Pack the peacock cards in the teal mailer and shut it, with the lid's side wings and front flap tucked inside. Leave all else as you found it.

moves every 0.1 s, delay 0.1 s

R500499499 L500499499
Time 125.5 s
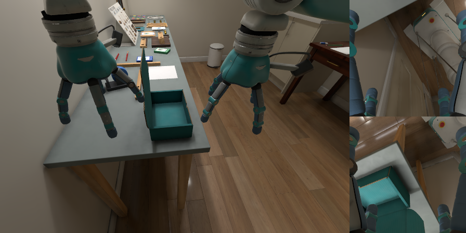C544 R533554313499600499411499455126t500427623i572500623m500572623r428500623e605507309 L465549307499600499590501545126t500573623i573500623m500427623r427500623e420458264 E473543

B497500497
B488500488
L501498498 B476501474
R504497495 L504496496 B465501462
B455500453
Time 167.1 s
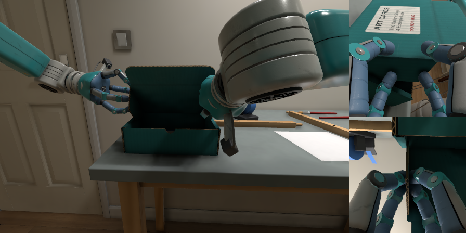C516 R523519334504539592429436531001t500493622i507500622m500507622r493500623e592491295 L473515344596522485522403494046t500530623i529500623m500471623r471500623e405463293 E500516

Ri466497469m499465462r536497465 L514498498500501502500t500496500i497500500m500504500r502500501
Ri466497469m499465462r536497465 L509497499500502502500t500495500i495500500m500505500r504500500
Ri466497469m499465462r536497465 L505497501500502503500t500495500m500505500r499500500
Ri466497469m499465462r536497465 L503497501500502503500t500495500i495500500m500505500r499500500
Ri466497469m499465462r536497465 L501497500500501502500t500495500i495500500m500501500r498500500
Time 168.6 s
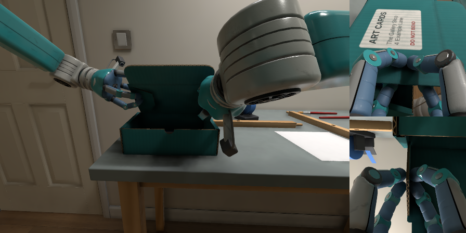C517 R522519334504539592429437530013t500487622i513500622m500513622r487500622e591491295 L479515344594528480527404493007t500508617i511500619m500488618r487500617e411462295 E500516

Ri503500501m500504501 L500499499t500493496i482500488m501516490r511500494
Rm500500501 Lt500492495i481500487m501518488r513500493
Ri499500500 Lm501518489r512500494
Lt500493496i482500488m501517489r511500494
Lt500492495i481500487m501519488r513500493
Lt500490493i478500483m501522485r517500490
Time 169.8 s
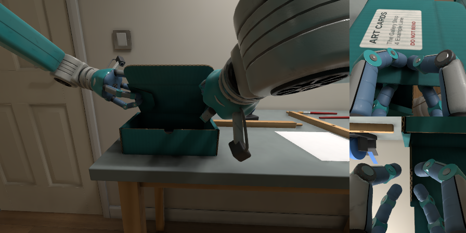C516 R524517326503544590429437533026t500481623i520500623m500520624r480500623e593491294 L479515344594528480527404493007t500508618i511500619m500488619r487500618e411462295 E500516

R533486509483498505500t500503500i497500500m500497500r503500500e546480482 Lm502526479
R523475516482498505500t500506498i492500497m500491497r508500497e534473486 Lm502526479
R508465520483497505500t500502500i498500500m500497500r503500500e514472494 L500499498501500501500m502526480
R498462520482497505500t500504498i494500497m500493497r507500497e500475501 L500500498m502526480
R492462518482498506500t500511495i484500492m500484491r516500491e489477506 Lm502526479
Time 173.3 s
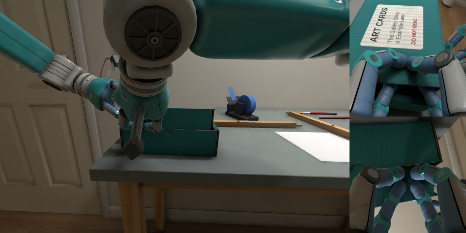C517 R484524322478568570434437541015t500486623i514500623m500514624r486500624e566486299 L478523339591540490532417455006t500507617i510500619m500487620r486500618e405458292 E500516

Rm500499499
Rr495500501
R501497500500500500500r496500501
R503485497495500500500r497500501e505489502
R505472495490500501500
R510471503488500501500r501500500
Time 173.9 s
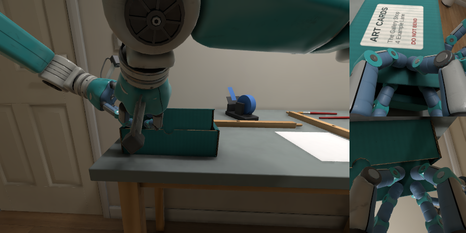C517 R485521321478570568434438543014t500486623i514500623m500514623r482500625e567483299 L478523339591540490532417455006t500507617i510500619m500487620r486500618e405458292 E500516

R517476516486500501500r504500498 Lt500489493i479500485m500523483r520500487
R521486527487500501500r505500498 L500498500t500496497i491500495m500510494r508500496
R521497532489500500500 L500496500t500501500i501500500m500499500r499500500
R515508525493500500500 L500495500t500502500i502500500m500498500r498500500
R508517512497500500500 L500495499
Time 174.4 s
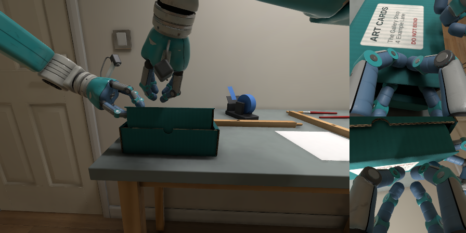C517 R493511330477584549435449556014t500486623i514500623m500514623r485500624e576479299 L478522339591540490532417455008t500507617i510500619m500486620r485500619e405457292 E500516

R503516503 L500495499
R500510499r501500500 L498496499
R500508497500500500500t500496502 L492497500m500502499r501500499
R500508497 L485496501r502500499
Rt500494503i501500501 L476492502m500504498r504500498
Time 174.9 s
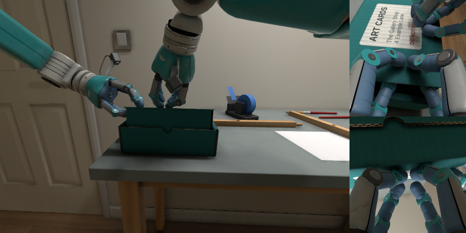C516 R495517334476585547435450557010t500491621i513500622m500514623r486500623e578482299 L477522339590541490533417455013t500509617i512500619m500482621r481500620e404456292 E500516

R500505497t500493503 L469488502t500503501i503500501m500502498r502500498
R500508496t500492504i502500502 L469481499t500516504i515500503m500489501r491500500
R500509495i501500501 L472477496t500512505i510500504m500493503r493500503
R500510494t500494503 L477475495t500518504i516500503m500485503r485500504
R500510495t500494502i499500499 L482476494t500508503i507500502m500494502r493500503
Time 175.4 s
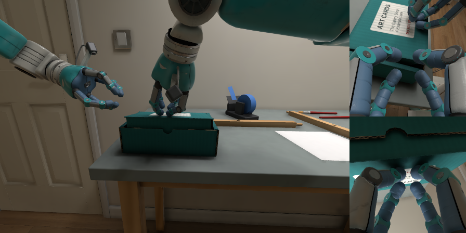C517 R495521333477585547435450558013t500487623i514500624m500514623r486500623e579484298 L462514339591541490533417454029t500520621i521500621m500478621r476500620e397452287 E500516

R500510497 L487478494t500514501i513500501m500487501r487500501
R500509498 L492480494t500504500i504500500m500496500r496500500
R500506498 L495484495t500510500i511500500m500489500r490500500
R500504499t500497501 L497488497t500515500i516500500m500484500r484500500
L498494498t500523500i523500500m500477500r477500500
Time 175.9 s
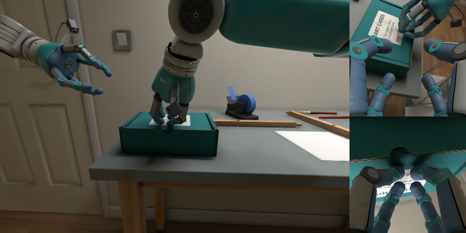C516 R495526331477585547435450558014t500486623i513500623m500514623r486500623e579488298 L456503337591541490532417454054t500534623i533500623m500466623r464500623e392445281 E500516

Lr484500500
L500499500
Rt500494503
Li502500500
hold
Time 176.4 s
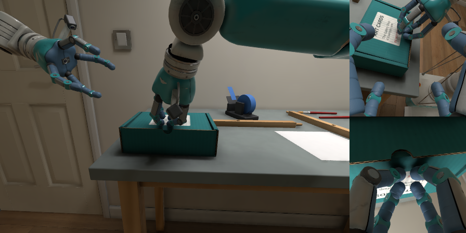C516 R495526331477585547435451558013t500487622i513500623m500514623r486500623e579488298 L455502337591541490533417455099t500557623i556500623m500444623r444500623e392444281 E500516

R499497500t500489503i504500500m500503500r497500500
R500486499
R505474497t500484502i508500500m500507500r493500500
R514467492t500489499i510500500m500511500r489500500e513480500
R521466489t500498498i507500500m500507500r493500500
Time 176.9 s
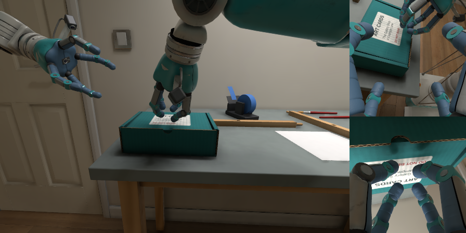C517 R497519330477585547435451558030t500474625i518500623m500518623r482500623e580485298 L455502337591541490532417455100t500557623i556500623m500444623r444500623e392444281 E500516

R523466488t500495498i512500500m500513500r487500500
R523468488t500498499i508500500m500508500r492500500
R520472489t500490500i514500500m500514500r486500500
R514480492t500489500i513500500m500513500r487500500
R507490496
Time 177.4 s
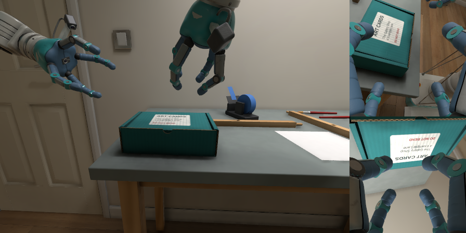C516 R509503325477585547435450557054t500466623i533500623m500533623r466500623e591475296 L455502337591541490532417455100t500557623i556500623m500444623r444500623e392444281 E500516

Ri506500500
hold
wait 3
R499499500
hold
hold
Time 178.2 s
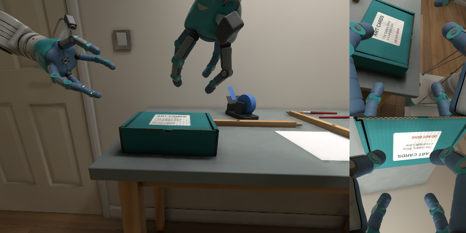C517 R510502324477585547435451558069t500459623i541500623m500541623r459500623e592474296 L455502337591541490532417455100t500557623i556500623m500444623r444500623e392444281 E500516

hold
hold
hold
hold
hold
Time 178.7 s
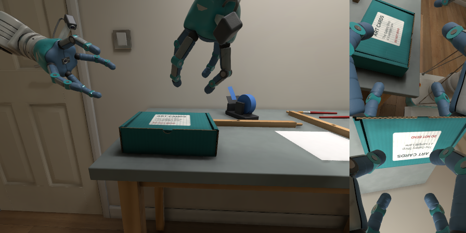C517 R510502324477585547435451558069t500459623i541500623m500541623r459500623e592474296 L455502337591541490532417455100t500557623i556500623m500444623r444500623e392444281 E500516

hold
hold
hold
hold
hold
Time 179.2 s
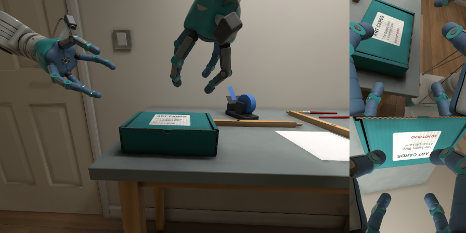C517 R510502324477585547435451558069t500459623i541500623m500541623r459500623e592474296 L455502337591541490532417455100t500557623i556500623m500444623r444500623e392444281 E500516

done
